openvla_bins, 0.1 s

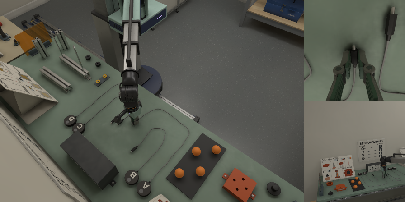R -88 103 1090, 3 59 81, -71 -55 43, 12. Camera 1734, -4 -59 -81

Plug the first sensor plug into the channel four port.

127 127 125 128 128 128 0
